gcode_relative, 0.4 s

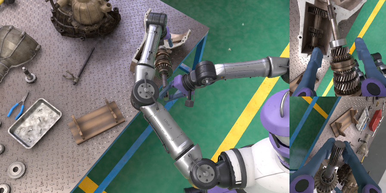R 391 328 1068, 1 69 -72, 31 69 66, 13. L 681 296 1020, 17 -12 -98, -6 -99 11, 75. Camera -148 455 2168, 45 -4 -89, -14 -99 -3

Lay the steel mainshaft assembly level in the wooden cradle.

T1 G91 G1 X0.0 Y0.0 Z0.0 A0.0 B0.0 C0.0 S0.0
T2 G91 G1 X2.6 Y-2.9 Z-23.6 A0.0 B0.0 C0.0 S69.5
